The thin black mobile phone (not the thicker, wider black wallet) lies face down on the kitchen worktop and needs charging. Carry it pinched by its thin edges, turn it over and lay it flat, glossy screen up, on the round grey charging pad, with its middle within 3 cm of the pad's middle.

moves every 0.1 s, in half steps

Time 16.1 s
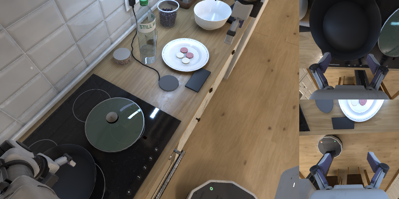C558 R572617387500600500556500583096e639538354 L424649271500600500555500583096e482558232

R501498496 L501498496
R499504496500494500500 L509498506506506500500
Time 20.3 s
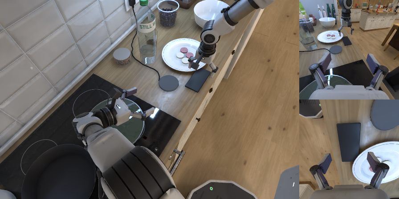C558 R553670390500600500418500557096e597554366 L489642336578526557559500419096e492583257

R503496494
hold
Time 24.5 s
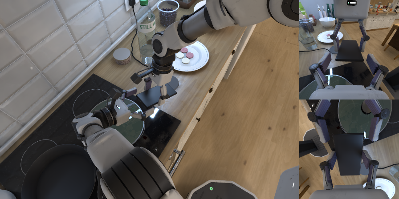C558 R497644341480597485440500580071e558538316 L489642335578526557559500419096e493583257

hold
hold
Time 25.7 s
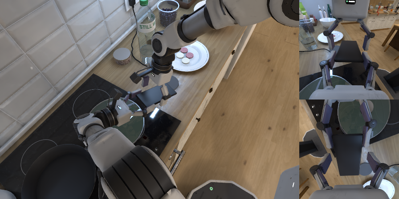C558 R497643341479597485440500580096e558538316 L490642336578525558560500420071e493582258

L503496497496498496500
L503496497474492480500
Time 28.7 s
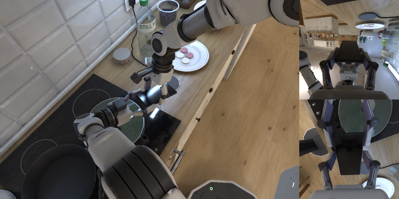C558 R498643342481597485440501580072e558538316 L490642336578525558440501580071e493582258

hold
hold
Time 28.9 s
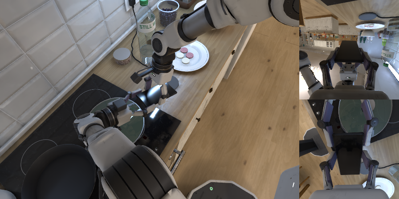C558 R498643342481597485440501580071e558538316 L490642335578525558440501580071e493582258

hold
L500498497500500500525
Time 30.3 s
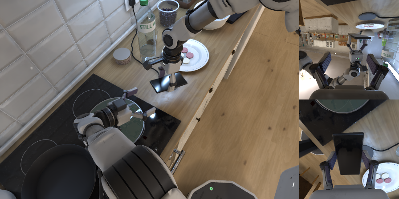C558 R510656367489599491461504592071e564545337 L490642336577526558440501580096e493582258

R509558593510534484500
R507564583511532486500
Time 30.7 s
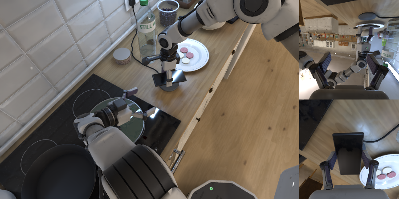C558 R512670382497600497481502598071e560559347 L490642336577526558440501580096e493582258

R503566525507520493500
R501554510506512494500
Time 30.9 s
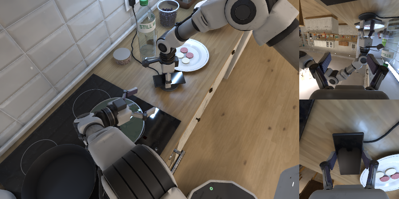C558 R512676385500600499487501599071e558565349 L490642336578526558440501580096e493582258

R501538501
R501522499
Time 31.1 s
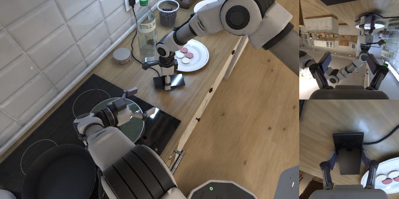C558 R512680385501600500488500599071e556569350 L490642336578526558440501580096e493582258

hold
R501500496
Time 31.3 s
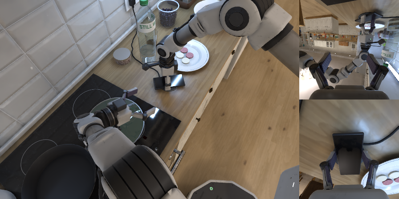C558 R512680385501600500488500599071e556570350 L490642336578525558440501580096e493582258

hold
hold
R501500496500500500525
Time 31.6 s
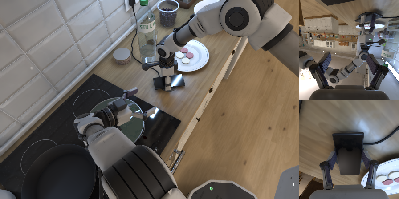C558 R512680385501600500488500599071e556570350 L490642336578525558440501580096e493582258

hold
hold
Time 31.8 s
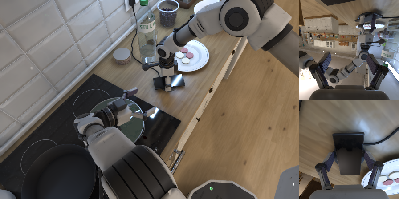C558 R512681385501600500488500599094e556570350 L490642336578525558440501580096e493582258

hold
R503480497
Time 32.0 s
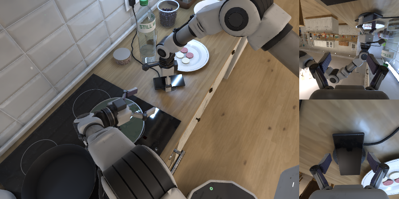C558 R512681385501600500488500599096e556570350 L490642336578525558440501580096e493582258

R506452494
R513422490
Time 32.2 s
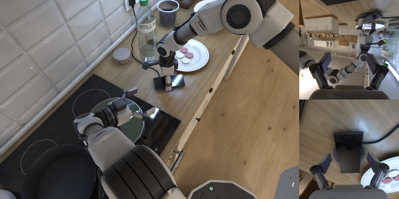C558 R512677385501600500488500599096e557567349 L490642336578525558440501580096e493582258

R524402482
R532400476
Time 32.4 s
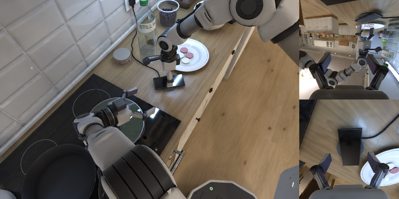C558 R514668383500600501488499599096e561559348 L490642336578525558440501580096e493582258

R537412474
R528438480
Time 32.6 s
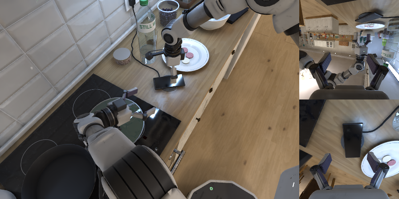C558 R517659381500600501488499599096e565552346 L490642336578525558440501580096e493582258

R516470490
R504490496
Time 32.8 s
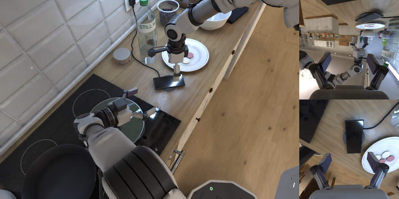C558 R519656380500600501488499599096e568549345 L490642335578525558440501580096e493582258

hold
hold
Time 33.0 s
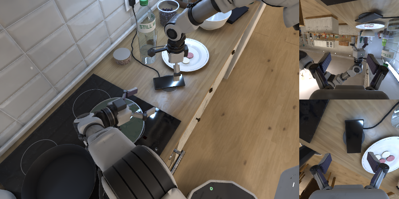C558 R519656380500600500488500599096e568549345 L490642336578525558440501580096e493582258

hold
hold
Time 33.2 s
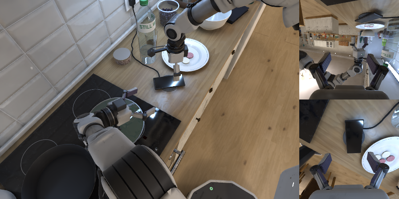C558 R519656380501600500488500599096e568549345 L490642336578525558440501580096e493582258

hold
hold
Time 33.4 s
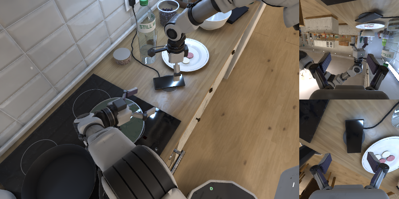C558 R519656380501600500488500599096e568549345 L490642336578525558440501580096e493582258

hold
hold
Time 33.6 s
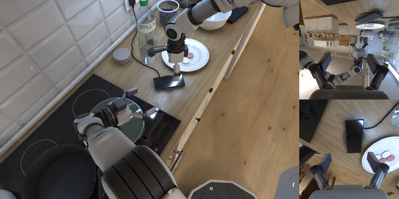C558 R519656380501600500488500599096e568549345 L490642336578525558440501580096e493582258

hold
hold
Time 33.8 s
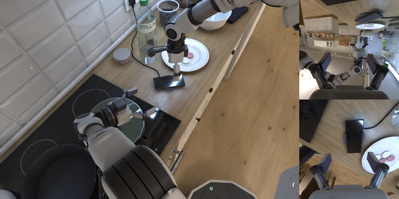C558 R519656380501600500488500599096e568549345 L490642336578525558440501580096e493582258

hold
hold
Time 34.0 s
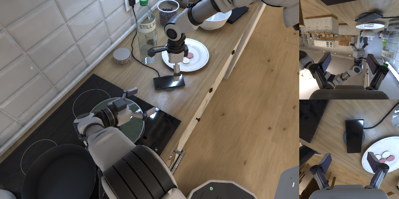C558 R519656380501600500488500599096e568549345 L490642336578525558440501580096e493582258

done
